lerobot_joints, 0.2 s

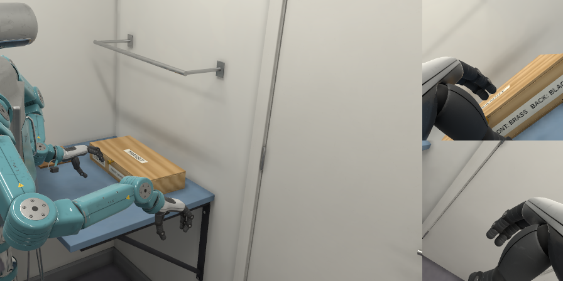R joints 33 60 -42 106 47 -45 23, 515 -299 962, 16 6 -99, 94 31 17, 52, tips 15 13 124, 21 80 125, 4 80 125. L joints 31 58 -98 128 -50 -98 117, 346 276 912, 60 16 -78, -74 -27 -62, 73, tips 15 -3 125, 21 -90 126, 4 -91 125. Torso joints 389. Base. Camera 191 -1362 1675, 34 87 -36, 94 -33 9
{"right_j1.pos": 33.2, "right_j2.pos": 59.7, "right_j3.pos": -41.6, "right_j4.pos": 105.9, "right_j5.pos": 46.7, "right_j6.pos": -44.9, "right_j7.pos": 22.5, "right_grip.pos": 54, "right_thumb_x.pos": 14.8, "right_thumb_y.pos": 13.1, "right_thumb_z.pos": 124.2, "right_index_x.pos": 21.2, "right_index_y.pos": 80.2, "right_index_z.pos": 125.4, "right_middle_x.pos": 3.7, "right_middle_y.pos": 80.0, "right_middle_z.pos": 125.4, "left_j1.pos": 30.5, "left_j2.pos": 58.1, "left_j3.pos": -98.4, "left_j4.pos": 127.7, "left_j5.pos": -50.5, "left_j6.pos": -97.6, "left_j7.pos": 116.8, "left_grip.pos": 76, "left_thumb_x.pos": 15.1, "left_thumb_y.pos": -2.7, "left_thumb_z.pos": 124.5, "left_index_x.pos": 21.0, "left_index_y.pos": -90.4, "left_index_z.pos": 125.6, "left_middle_x.pos": 4.4, "left_middle_y.pos": -90.7, "left_middle_z.pos": 125.0, "t1.pos": 389.5, "forward.pos": 0.0, "left.pos": 0.0, "turn_left.pos": 0.0}

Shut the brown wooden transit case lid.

{"right_j1.pos": 33.2, "right_j2.pos": 59.7, "right_j3.pos": -41.6, "right_j4.pos": 105.9, "right_j5.pos": 46.7, "right_j6.pos": -44.9, "right_j7.pos": 22.5, "right_grip.pos": 54, "right_thumb_x.pos": 14.9, "right_thumb_y.pos": 12.9, "right_thumb_z.pos": 124.2, "right_index_x.pos": 21.2, "right_index_y.pos": 80.0, "right_index_z.pos": 125.4, "right_middle_x.pos": 3.7, "right_middle_y.pos": 80.1, "right_middle_z.pos": 125.4, "left_j1.pos": 30.0, "left_j2.pos": 56.8, "left_j3.pos": -99.7, "left_j4.pos": 126.6, "left_j5.pos": -52.0, "left_j6.pos": -97.1, "left_j7.pos": 114.2, "left_grip.pos": 76, "left_thumb_x.pos": 15.2, "left_thumb_y.pos": -3.3, "left_thumb_z.pos": 124.5, "left_index_x.pos": 20.9, "left_index_y.pos": -91.1, "left_index_z.pos": 125.5, "left_middle_x.pos": 4.4, "left_middle_y.pos": -90.9, "left_middle_z.pos": 125.0, "t1.pos": 389.5, "forward.pos": 0.0, "left.pos": 0.0, "turn_left.pos": 0.0}
